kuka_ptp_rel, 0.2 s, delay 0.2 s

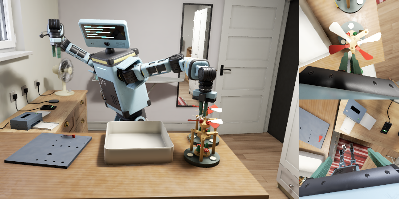R joints 138 28 -78 89 -60 114 -109, 412 -132 490, 0 0 -100, 0 -100 0, 110. L joints 77 130 -84 60 116 -85 -47, -53 823 270, 0 -1 -100, -41 91 -1, 10. Torso joints 473. Base. Camera 871 1632 666, -56 -78 -27, -82 58 3

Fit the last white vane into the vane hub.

R: PTP_REL {A1 0.03, A2 -0.11, A3 -0.01, A4 -0.03, A5 0.02, A6 -0.01, A7 0.07}
L: PTP_REL {A1 0.19, A2 -0.20, A3 -0.25, A4 -0.29, A5 -0.02, A6 0.07, A7 -0.16}
L: GRIP(0.0)
